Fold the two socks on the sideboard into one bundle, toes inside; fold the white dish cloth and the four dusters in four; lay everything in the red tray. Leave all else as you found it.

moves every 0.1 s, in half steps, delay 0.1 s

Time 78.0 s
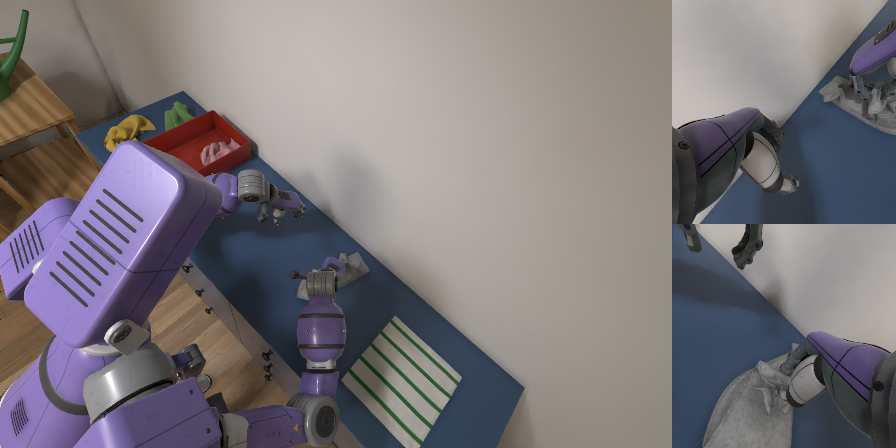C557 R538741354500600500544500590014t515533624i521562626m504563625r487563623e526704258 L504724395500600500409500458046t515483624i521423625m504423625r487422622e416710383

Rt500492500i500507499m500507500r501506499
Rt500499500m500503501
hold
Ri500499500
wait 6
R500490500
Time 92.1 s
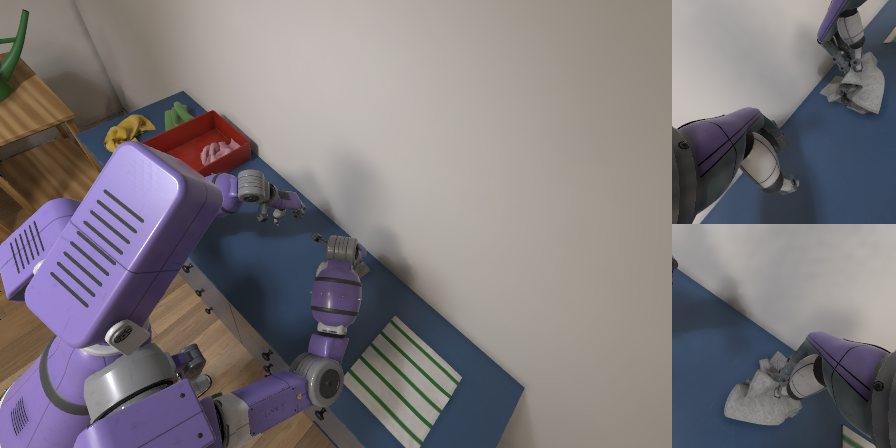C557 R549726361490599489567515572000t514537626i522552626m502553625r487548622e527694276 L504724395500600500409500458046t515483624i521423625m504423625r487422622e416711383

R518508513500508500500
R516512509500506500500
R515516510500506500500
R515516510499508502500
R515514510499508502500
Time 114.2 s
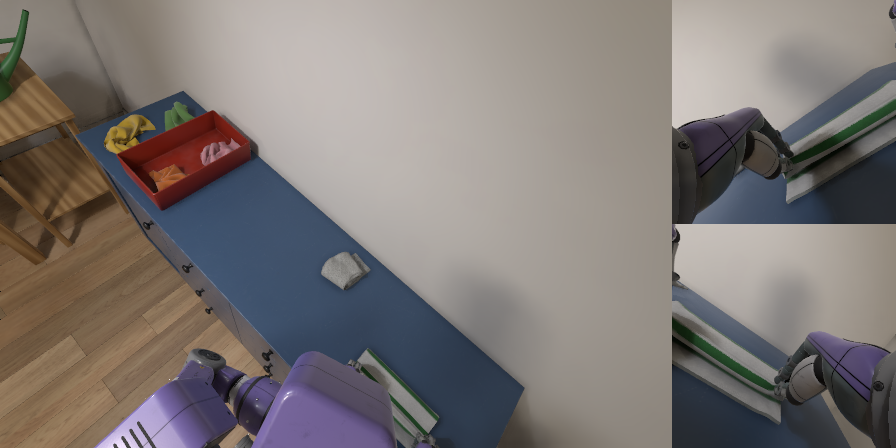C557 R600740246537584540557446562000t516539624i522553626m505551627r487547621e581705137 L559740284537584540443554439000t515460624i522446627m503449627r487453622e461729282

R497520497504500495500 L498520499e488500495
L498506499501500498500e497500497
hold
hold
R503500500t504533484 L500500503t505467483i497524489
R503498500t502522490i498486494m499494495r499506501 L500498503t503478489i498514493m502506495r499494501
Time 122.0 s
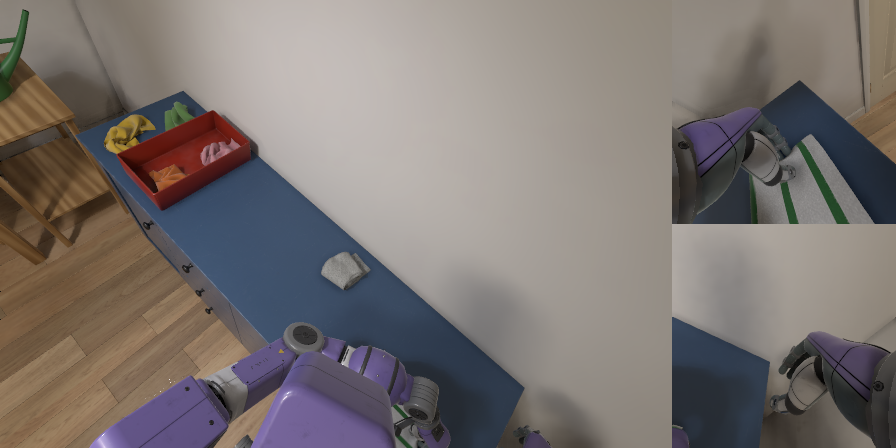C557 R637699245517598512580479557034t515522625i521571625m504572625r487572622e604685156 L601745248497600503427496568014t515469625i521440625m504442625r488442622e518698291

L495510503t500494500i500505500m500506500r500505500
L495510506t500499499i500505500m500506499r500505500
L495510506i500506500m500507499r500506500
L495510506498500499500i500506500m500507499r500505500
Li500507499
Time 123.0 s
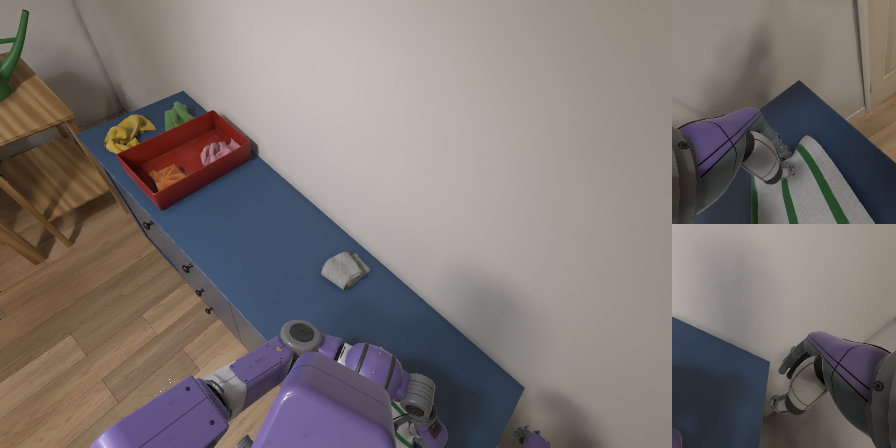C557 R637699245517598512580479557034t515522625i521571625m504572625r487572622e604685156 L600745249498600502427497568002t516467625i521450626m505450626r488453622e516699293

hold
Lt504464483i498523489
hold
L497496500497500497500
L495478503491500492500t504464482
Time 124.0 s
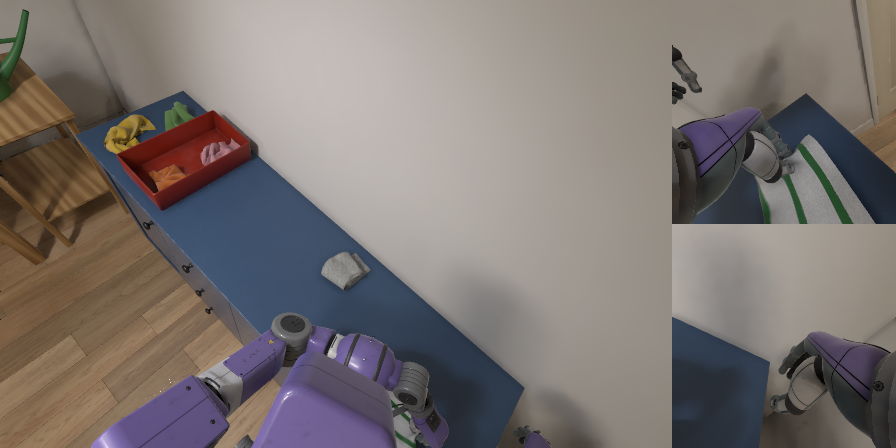C557 R637699245517598512580479557034t515522625i521571625m504572625r487572622e604685156 L598736251506600494427508568000t516464624i521448626m503452626r488453622e512699297

L484470515492500493500
L481472518492500493500
L480474520494500495500
L479478519494500495500
L476478522494500495500
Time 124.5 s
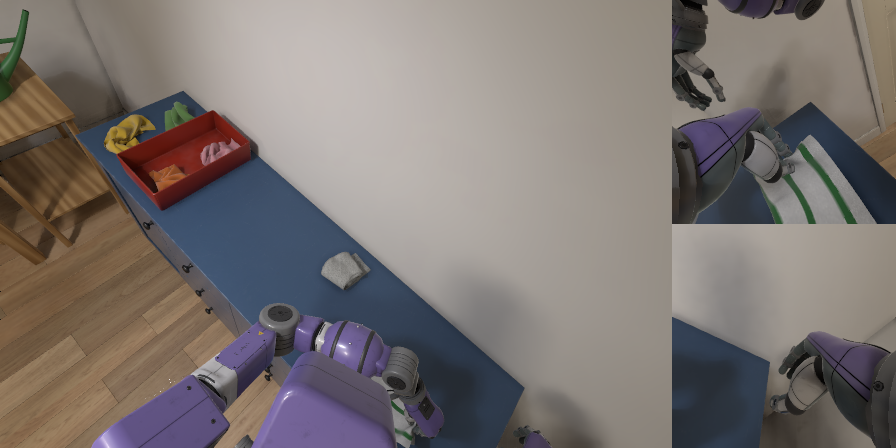C557 R637699245517598512580479557034t515522625i521571625m504572625r487572622e604685156 L593728255512599489428516567000t516464624i521448626m504452626r488453622e505700303

L475482523494500495500
L476484524492500493500
L475486526492500493500e462498520
L472488526494500495500
L469492526494502495500
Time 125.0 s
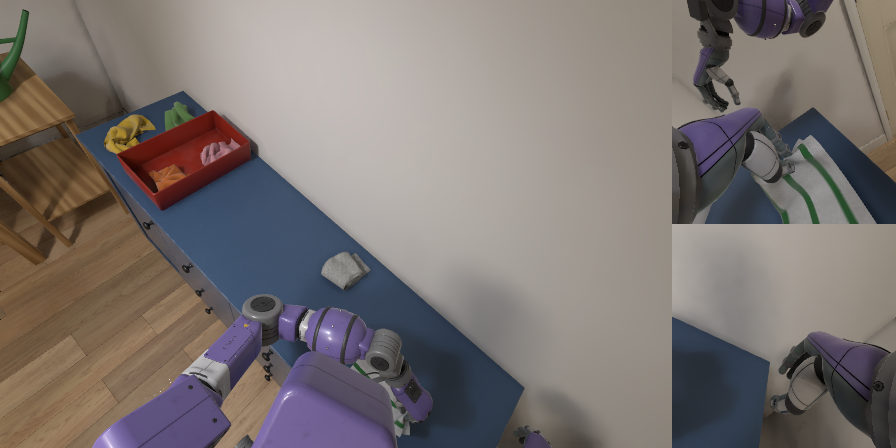C557 R637699245517598512580479557034t515522625i521571625m504572625r487572622e604685156 L586723262519597483429525566000t516464624i521448626m504452626r488453622e493700309

L471496528492500493500
L481496518
L492500506498500499500
hold
hold
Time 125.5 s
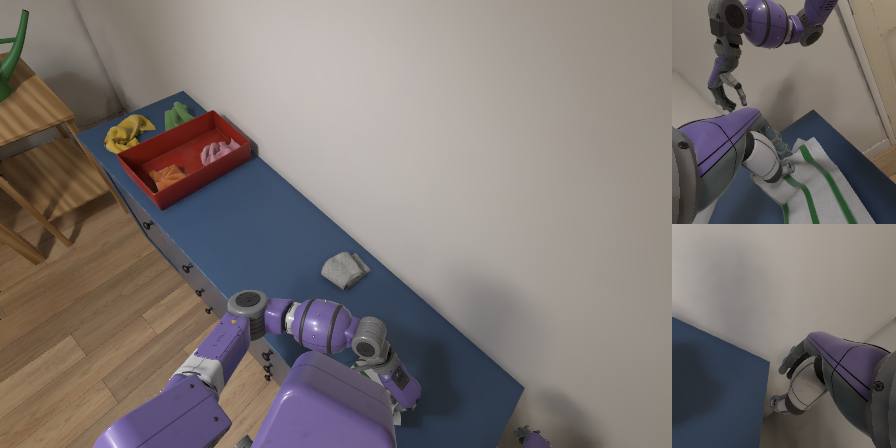C557 R637699245517598512580479557034t515522625i521571625m504572625r487572622e604685156 L582722266522595479430530565000t516464624i521448626m504452626r488453622e487701310

hold
hold
L488502514495500496500
L475502526491500489500
L469504529491500489500
L472508526492500493500t504465483
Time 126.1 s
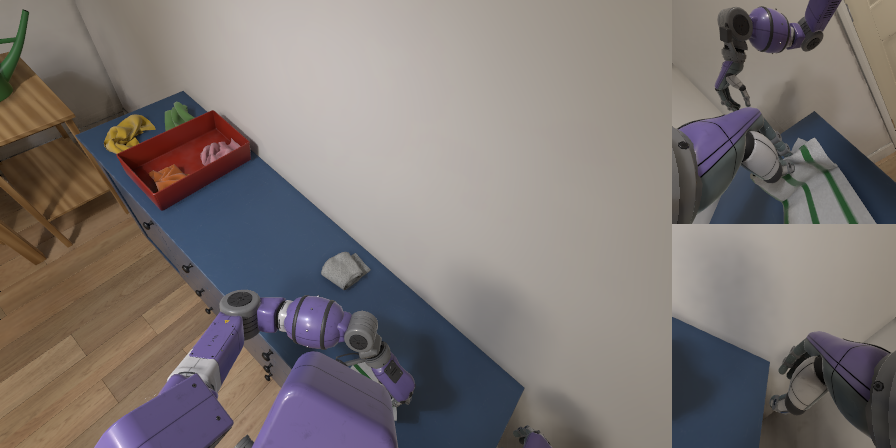C557 R637699246517598512580479557034t515522625i521571625m504572625r487572622e604685156 L577722270527593475432537563000t516464624i521448626m504452626r488453622e479703311

L473510525492500493500
L473514525494500492500
R500500500 L473516525494500492500
L475518523492500493500
L478520523492500493500
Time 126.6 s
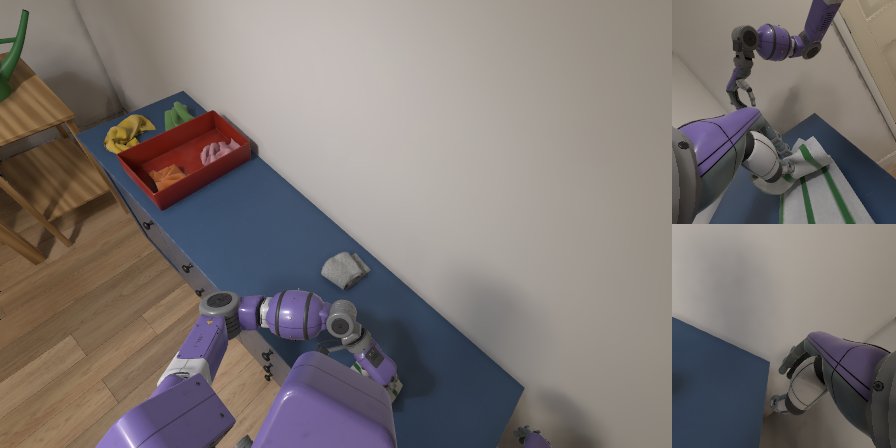C557 R637699245517598512580479557034t515522625i521571625m504572625r487572622e604685156 L570726277533589469435546561000t516463624i521448626m504452626r488453622e468706310

L480522520492502493500
L481526518494500495500
L483528517494500495500
L484528512494500492500
L487530512494500492500
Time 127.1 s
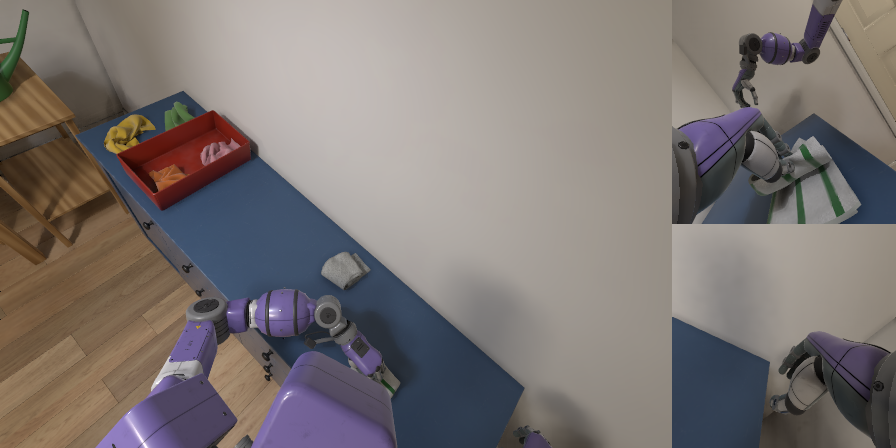C557 R637699245517598512580479557034t515522625i521571625m504572625r487572622e604685156 L566732281539585463438553558000t516463624i521448626m504451626r488453622e462710307

L488532511492500493500
L492532509492500493500
L495532506492500493500
L496530502494500495500
L497520500497500497500
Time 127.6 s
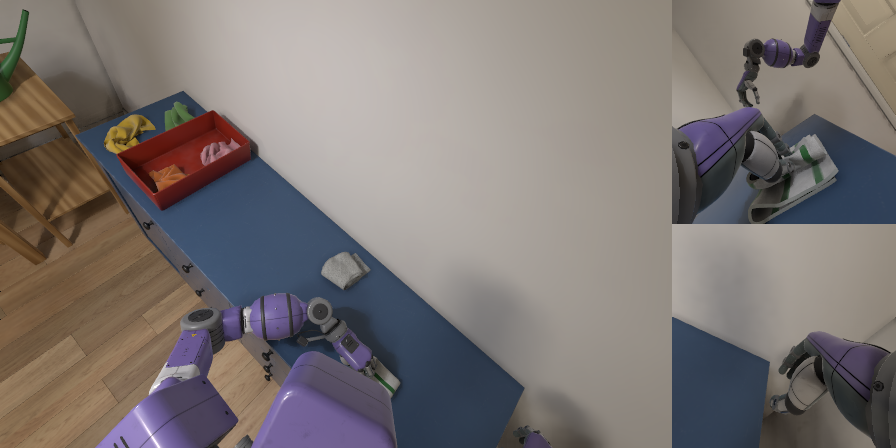C557 R637699245517598512580479557034t515522625i521571625m504572625r487572622e604685156 L564741283544579458442561554000t516463624i521447626m504451626r488453622e460715302

hold
hold
L500502500500500500500
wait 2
L501498498t503467484i497525488
L500496500t502477490i498515493m501504495r499494500e499494507
L500494500t500498498i499496499m500490498r499484501
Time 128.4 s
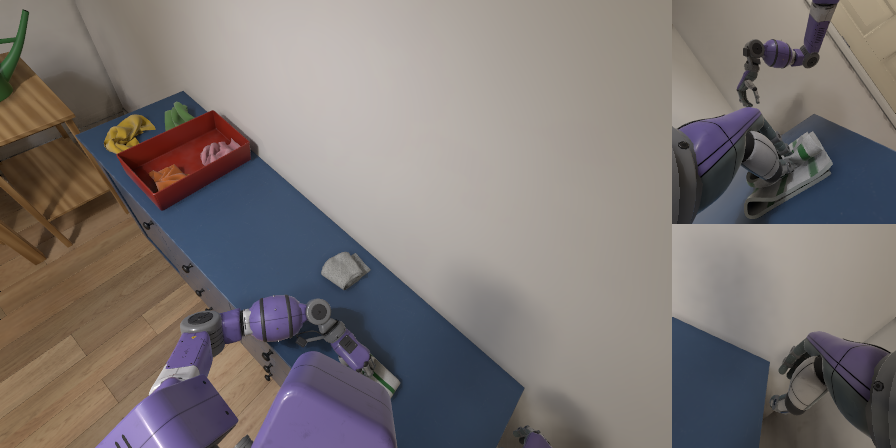C557 R637699245517598512580479557034t515522625i521571625m504572625r487572622e604685156 L564741283544579458442561554000t516463624i521447626m504451626r487452622e460715302

L500494500t499514501i500485500m500477501r500477500
L500494500t499517501i501483500m500481500r500482500
L500494500t499518501i501484498m500486499r501489499
L502494501t500507500i500493499m500496499
L502494501t500501500i500499499m500499500
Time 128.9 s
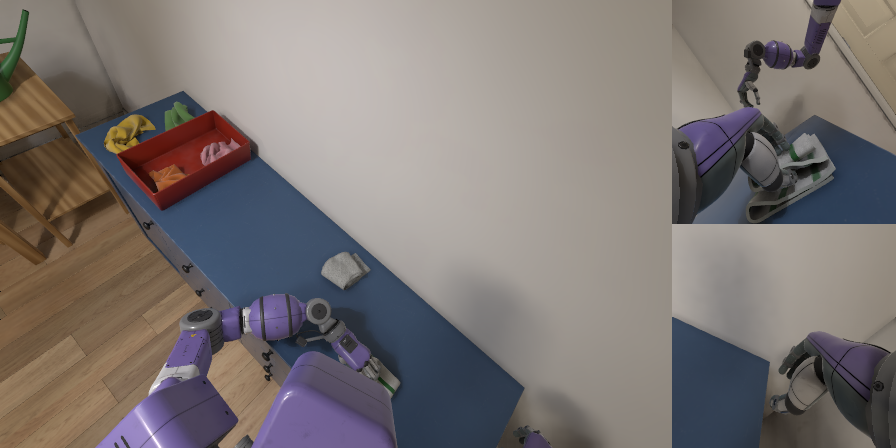C557 R637699245517598512580479557034t515522625i521571625m504572625r487572622e604685156 L564740283544579458442561554035t515478624i521428625m504428625r487429622e459715302

hold
hold
hold
L497498500
L495490503502500501500
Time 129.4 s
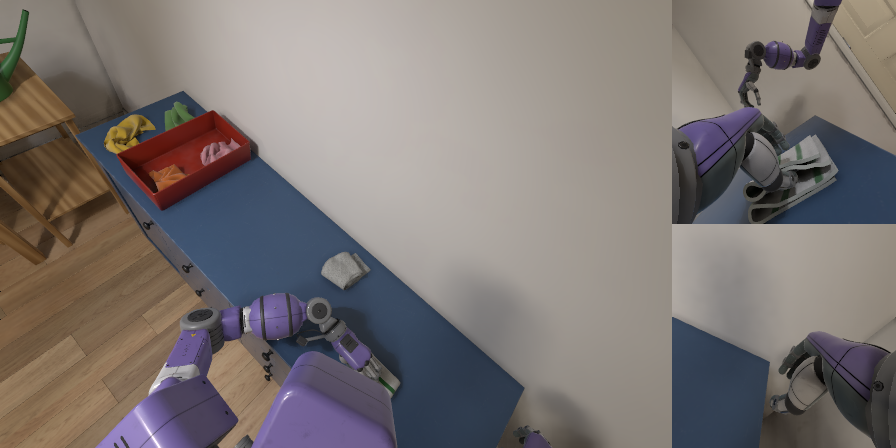C557 R637699245517598512580479557034t515522625i521571625m504572625r487572622e604685156 L564739283545579458442561554035t515478624i521429625m504428625r488428622e459714303

L492478509505500504500
L491472511506500505500
L489472509505500507500
L489474509505500507500
R499500502 L490474512505498507500
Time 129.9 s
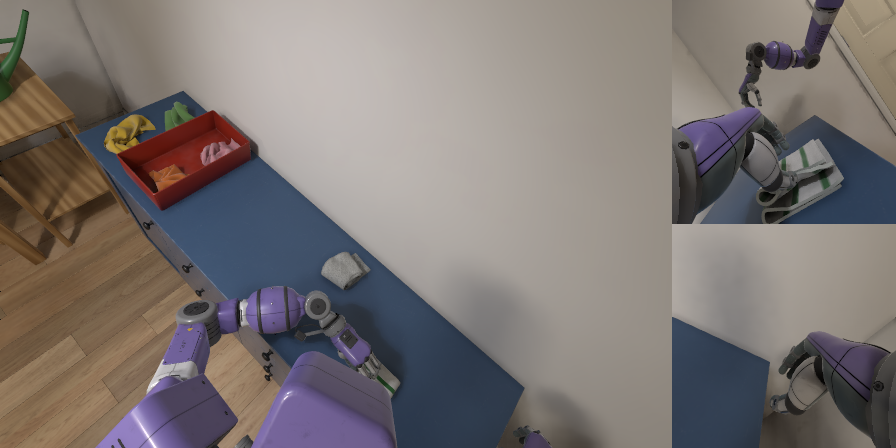C557 R637699245517598512580479557034t515522625i521571625m504572625r487572622e604685156 L561733286541583461440556556035t515478624i521429625m504428625r488428622e457711306

R488502508500498500500 L486474519506488508500
R477506514500494500500 L481476528506478511500
R473506519499494502500 L477476533505474512500
R473506519499494502500 L478476534504472514500
R473506519499494502500 L478478534504472514500
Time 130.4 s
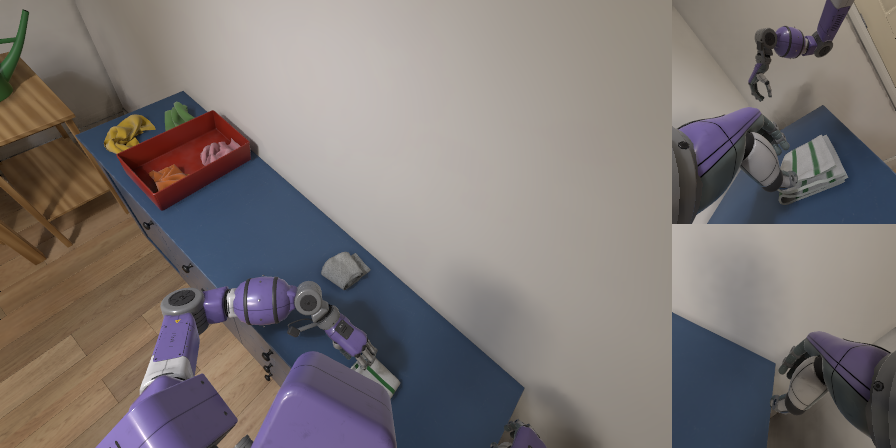C557 R632700249516598512577480560034t515522625i521571625m504572625r487572622e604687159 L556726294537589474424546546035t515478624i521429625m504428625r488428622e448701311

R471506518499494502500 L480478533504472511500e463456515
R473506516499494502500 L480476533506472511500
R473506519500492500500 L478476534505472512500
R473506519500492500500 L480478533505472512500
R473508519499494502500 L480478535505472512500
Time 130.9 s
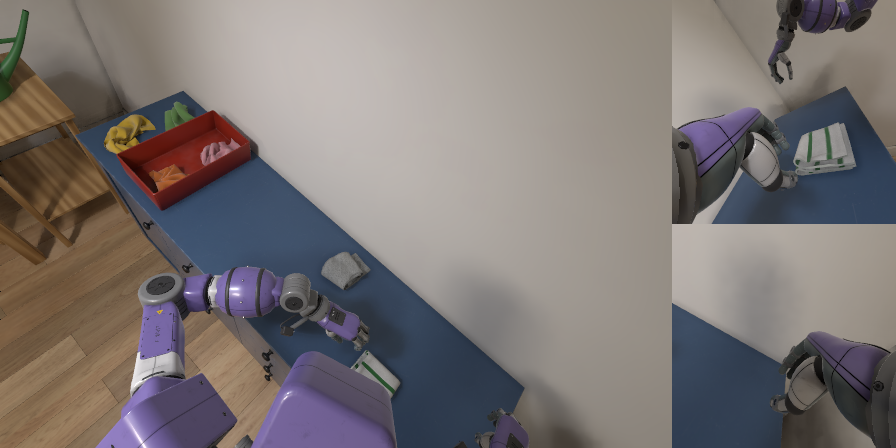C557 R625701254515598512574481565034t515522625i521571625m504572625r487572622e604689162 L550721303533593486411535528035t515478624i521429625m504428625r488428622e441692314

R473508519499494502500 L480476535505472512500
R473506519499494502500 L480478533504472514500
R471506518500494503500 L480478533505472515500
R474506517499494502500 L481478534505474512500
R485504511500496500500 L490486521505482507500
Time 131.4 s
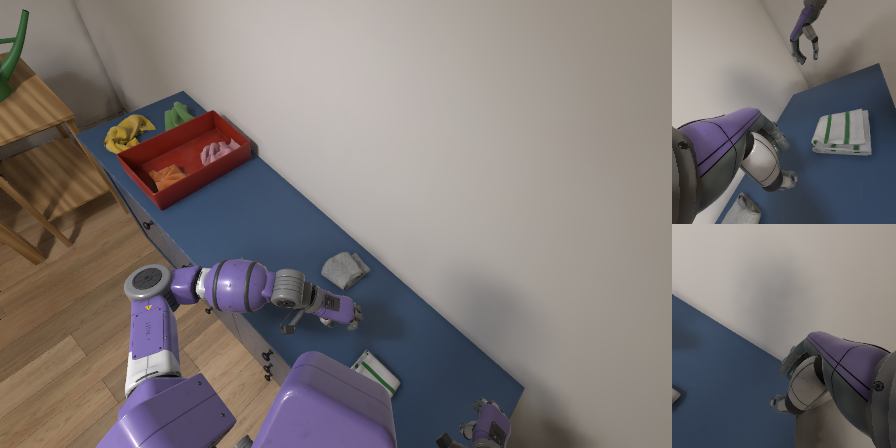C557 R617703259512598512570483569034t515522625i521571625m504572625r487572622e604692167 L544715312523597498403523504035t515478624i521429625m504428625r488428622e437685316

L496496507
hold
hold
hold
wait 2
B500502500
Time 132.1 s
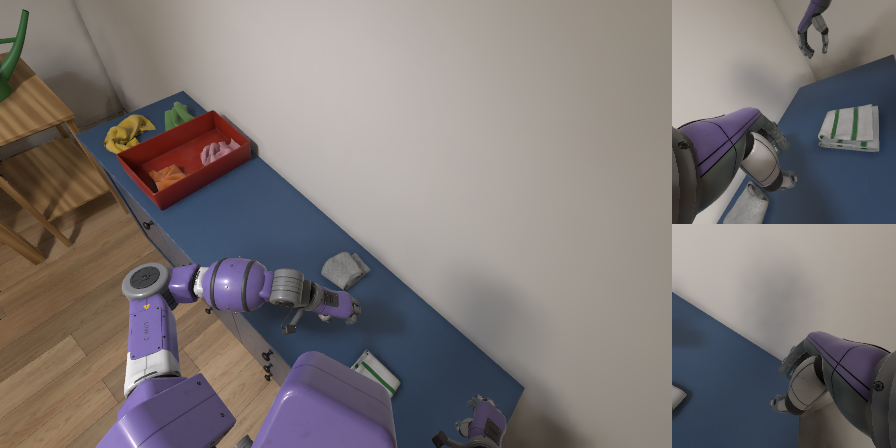C557 R616704260512598512569482570034t515522625i521571625m504572625r487572622e604692168 L543713314521598501402521499035t515478624i521429625m504428625r488428622e436683316

B500504500
B500506500
B500508500
B500511500
B500513501
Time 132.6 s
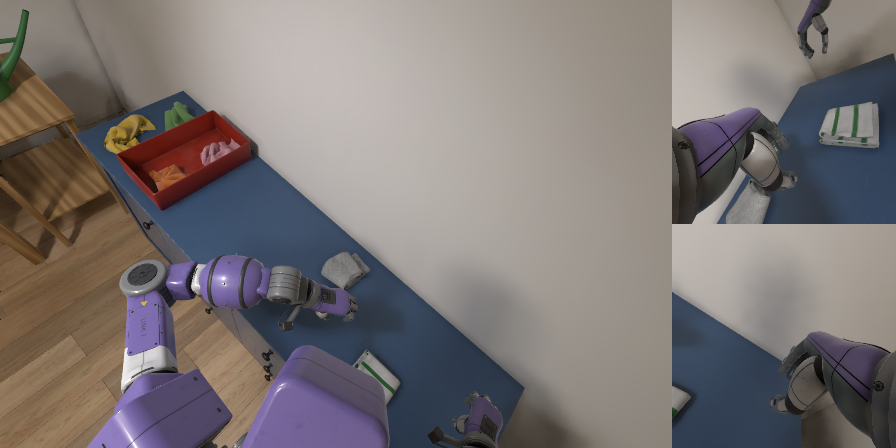C557 R614704262512598512569482570034t515522625i521571625m504572625r487572622e602692170 L541713316521598501402521499035t515478624i521429625m504428625r488428622e434683318

B500514501
B500516501
B500518500
B500519500
B500521501
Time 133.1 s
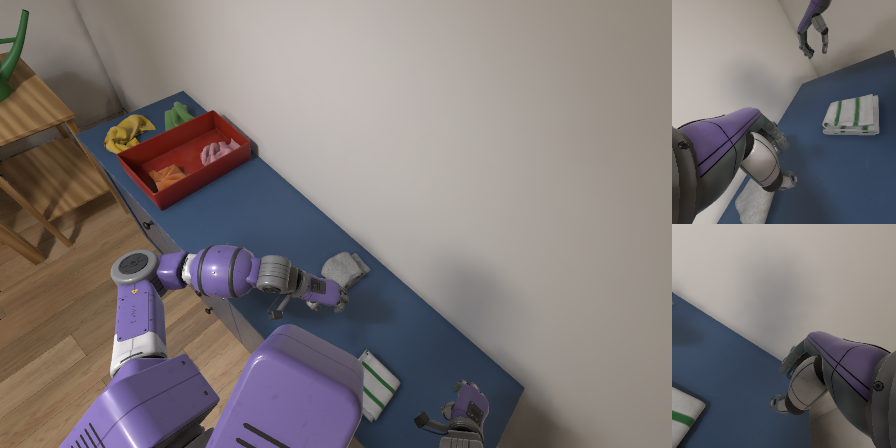C557 R608704268512598512569482570034t515522625i521571625m504572625r487572622e597692176 L535713323521598501402521499035t515478624i521429625m504428625r488428622e428683324

B500523501
B500525501
B500527501
B500529501
B500530501
